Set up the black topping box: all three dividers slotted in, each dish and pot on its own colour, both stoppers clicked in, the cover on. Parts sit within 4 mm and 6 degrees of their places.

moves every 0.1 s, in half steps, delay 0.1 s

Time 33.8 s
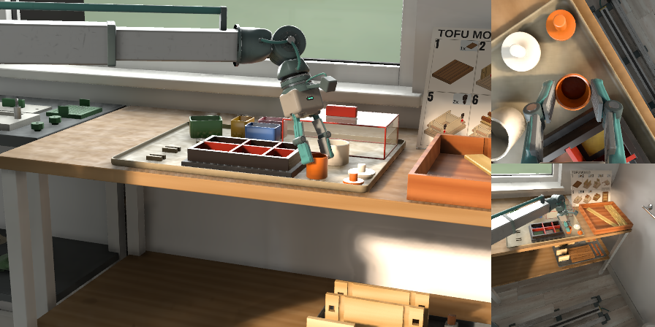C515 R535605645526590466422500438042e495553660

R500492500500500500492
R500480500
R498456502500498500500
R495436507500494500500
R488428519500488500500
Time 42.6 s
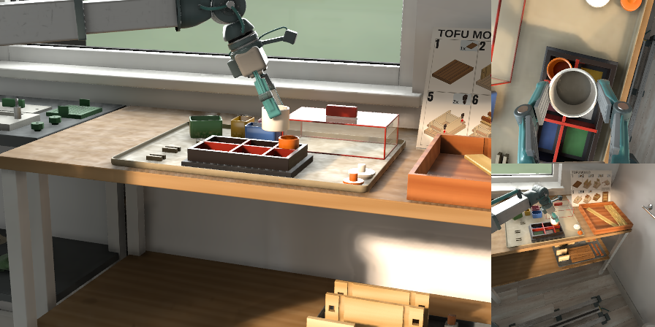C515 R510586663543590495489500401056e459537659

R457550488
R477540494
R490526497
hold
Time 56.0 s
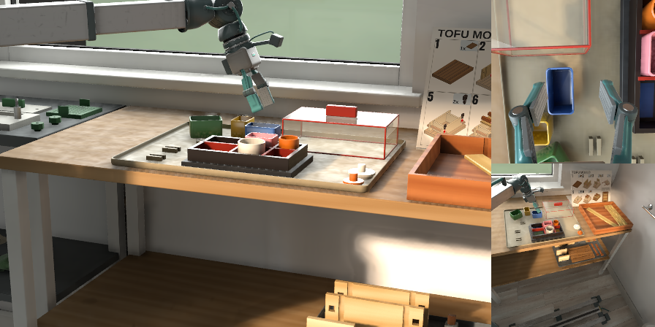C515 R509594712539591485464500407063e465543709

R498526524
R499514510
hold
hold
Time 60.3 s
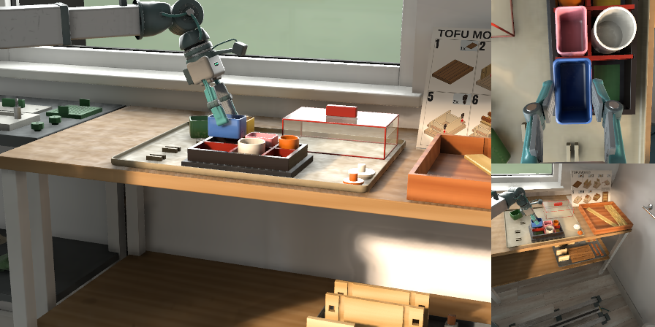C515 R489594682539591485464500407042e444543681

hold
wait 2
R498500500
R498502500
R498508500
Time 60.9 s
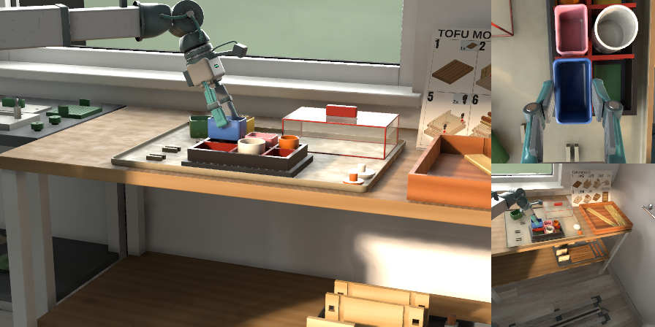C515 R489594682539591485464500407042e443543681

R500512500
R500514500
R500514500
R500514500
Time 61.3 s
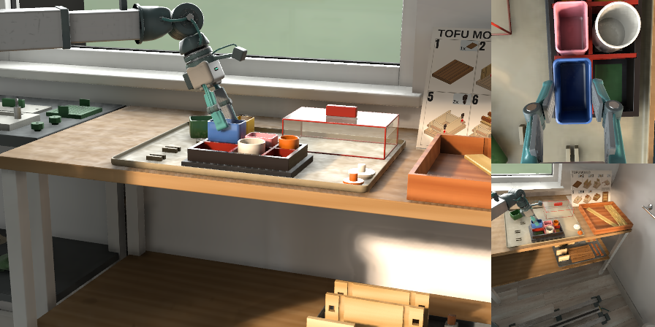C515 R489597682539591485464500407042e443545681

R500514500
R500516500
R500516500
R500516500
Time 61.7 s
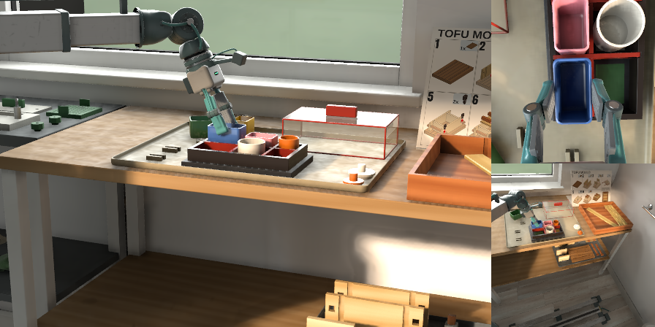C515 R489599682539591485464500407042e443547681

R500514500
R500514500
R500514500
hold
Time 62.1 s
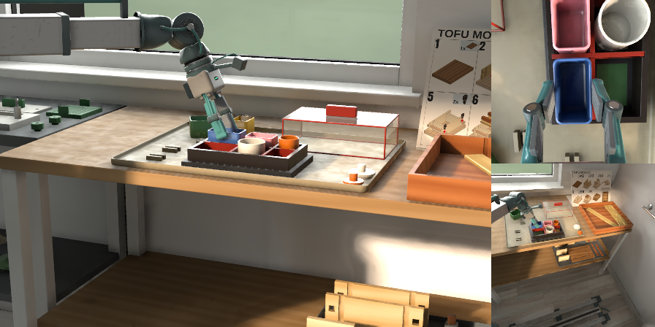C515 R489601682539591485464500407042e443549681

hold
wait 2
R500500500500500500514
hold
hold
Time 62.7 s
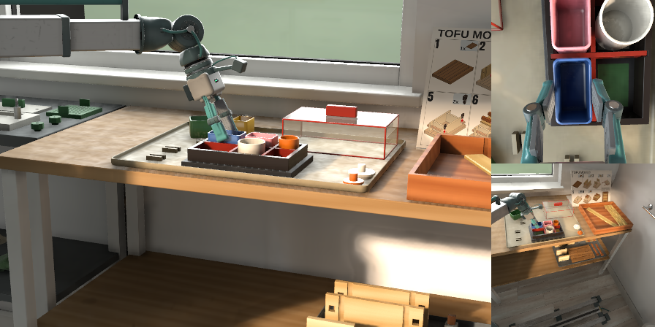C515 R489602682539591485464500407044e443550681

hold
hold
hold
R500498500
R500488500
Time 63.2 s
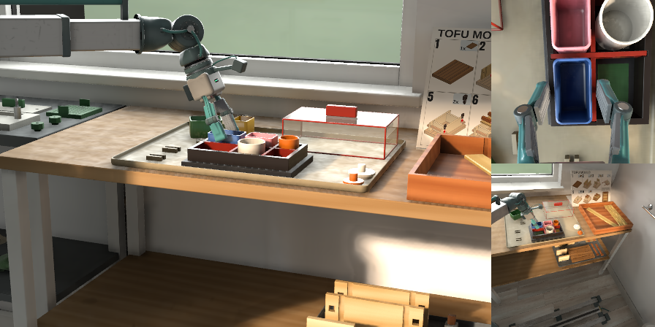C515 R489602682539591485464500407056e443549681

R498472504
R495450515500496500500
R491440531500490502468
R482446558500482502500
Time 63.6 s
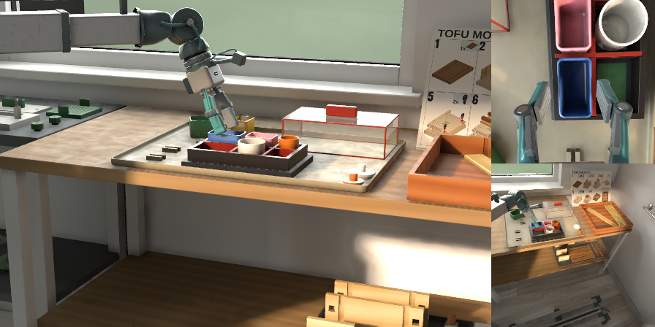C515 R488594685539591486467500406054e443544682

R475464587500474504500
R464480620500464504500
R458492641500456502500
R453498651500452502500
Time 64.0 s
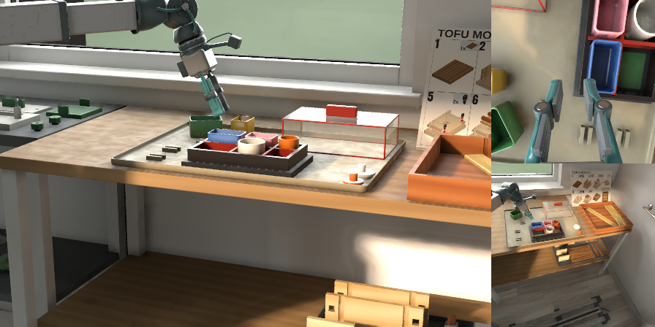C515 R483591700539592493483500402024e439540693

R454506645500454500500
R460518627500460500500
R470530598502468500500
R480536564502478500500
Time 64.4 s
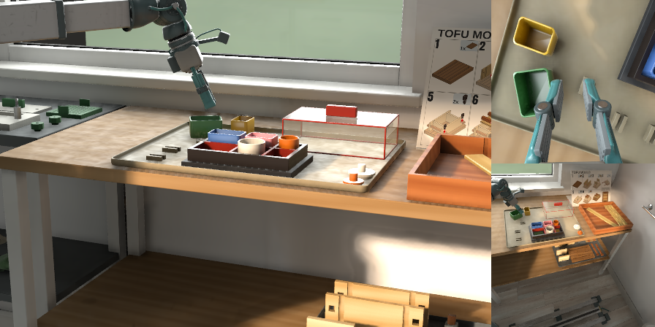C515 R477593722540592502506499400024e433541708

R488532537
hold
hold
hold
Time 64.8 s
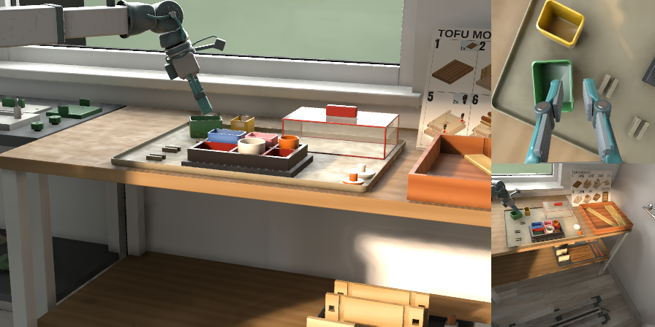C515 R475597727540592504511500401024e432545710

R500502500
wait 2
R500506500
R500512500
R500526502
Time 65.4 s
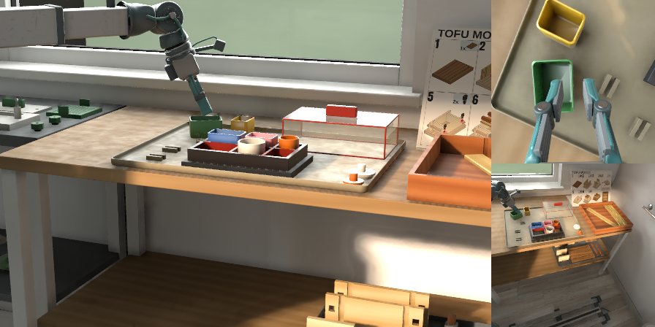C515 R475598727540592504511500401024e432546710

R502538502
R502540502
R502532502500500500476
R500520502
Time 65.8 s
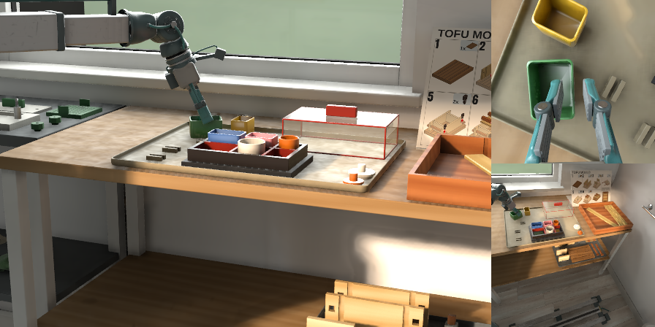C515 R475604727540592504511500401024e432551711

hold
R500504500
hold
hold
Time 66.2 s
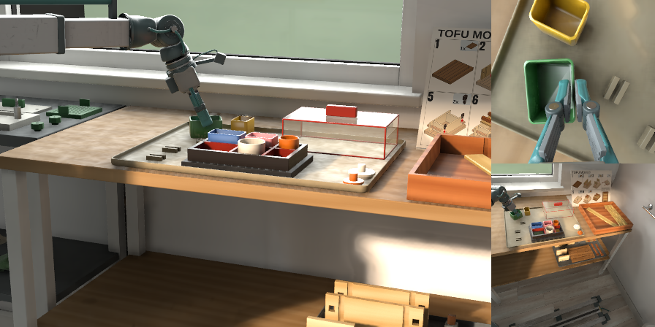C515 R475605727540592504511500401002e432552711

hold
R500492500
R500482498
R501458490500502500500
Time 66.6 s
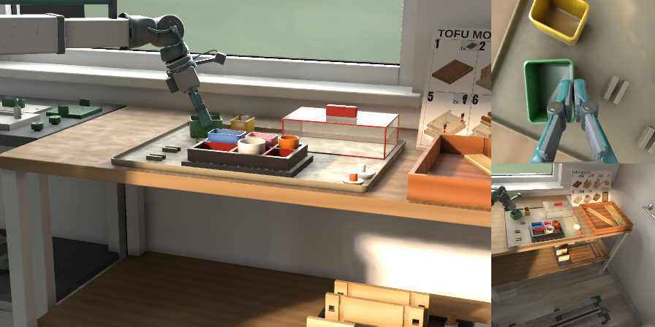C515 R476604727540592504511500401002e432551711

R502436476500504500500
R503418451500510500500
R507408427500516500500
R508418397500522500500
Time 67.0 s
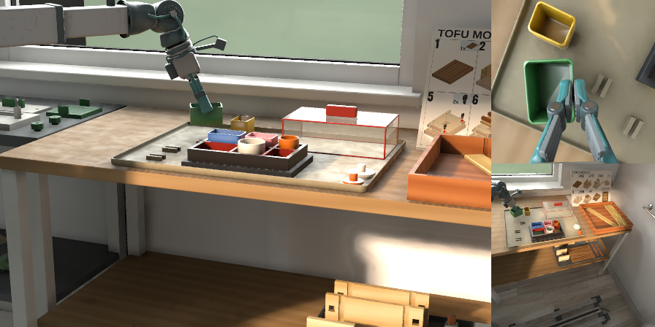C515 R476592721540592503507500400002e432541706

R512434374500528500500
R514458356500532500500
R513478348500532500500
R513490344500534500500
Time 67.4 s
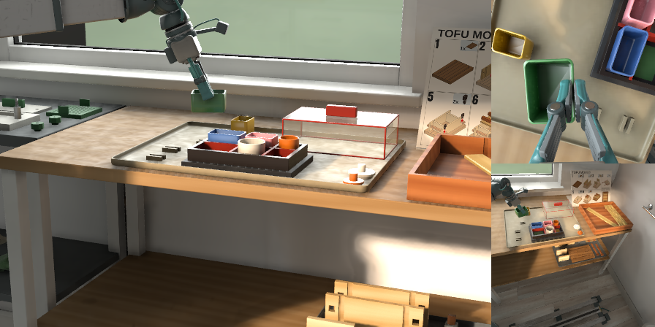C515 R478584699539592497491500400002e433534690

R513496344500534500500
R511498350498532500500
R512500362498530500500
R509508387498524498500
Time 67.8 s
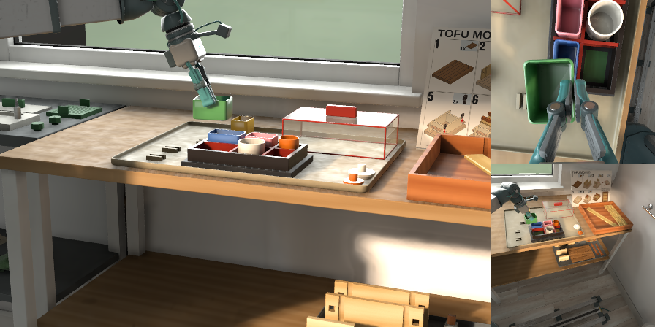C515 R480584675538592490473500404002e435533672

R507518411500520498500
R504534441500514498500
R503548466500508500500
R502550484
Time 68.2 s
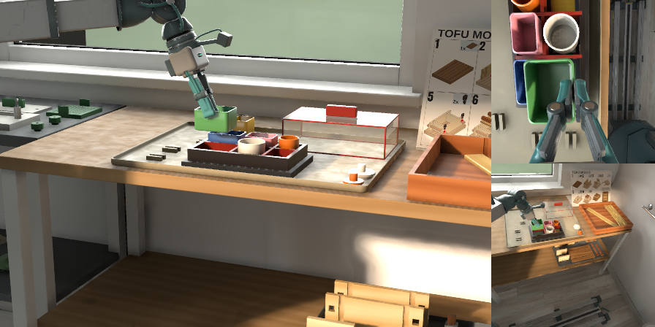C515 R481588663537592486464500407002e436537664

R501542494
R500526498
hold
hold
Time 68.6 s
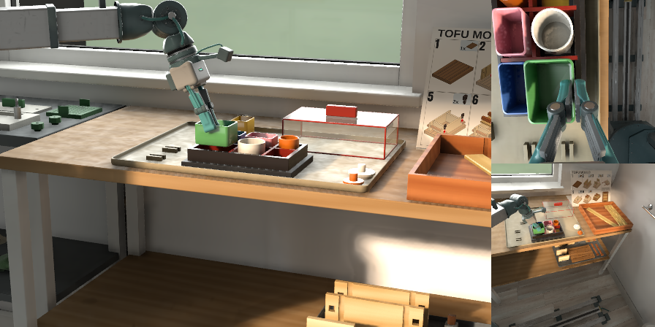C515 R481594662537592486464500407002e436542663

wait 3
R500502500
R500504500
R500508500
R500512500
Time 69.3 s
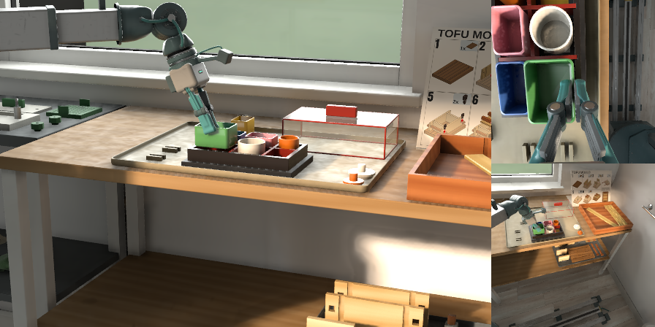C515 R481594662537592486464500407002e436543663

R500514500
R500514500
R500514500
R500514500
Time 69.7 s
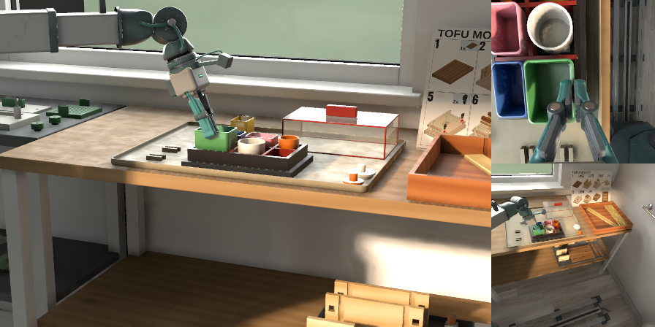C515 R481597662537592486464500407002e436545663

R500514500
R500516500
R500516500
R500516500
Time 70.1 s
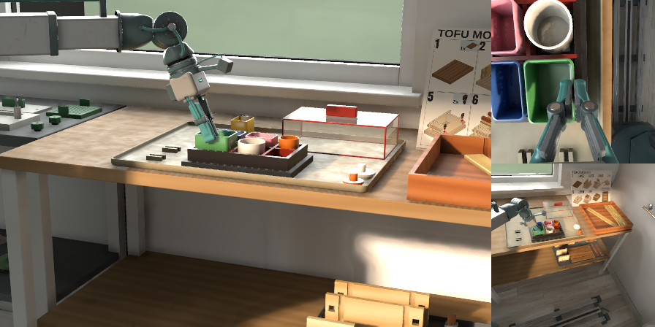C515 R481600662537592486464500407002e436547663

R500514500
R500512500
hold
hold
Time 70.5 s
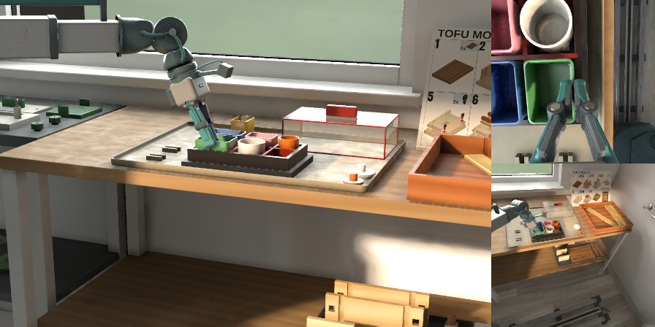C515 R481601662537592486464500407002e436549663

hold
R500502500500500500512
hold
hold
hold
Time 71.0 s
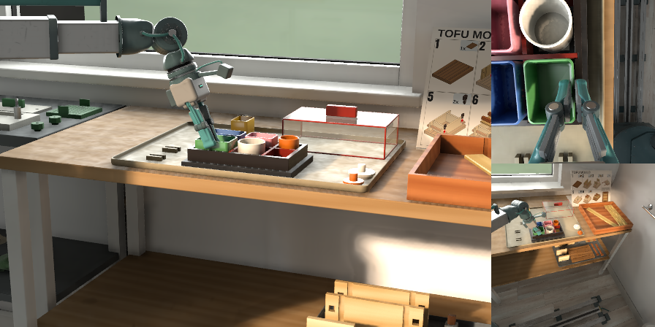C515 R481602662537592486464500407018e436549663

hold
hold
R500496500
R500486500
R500468504
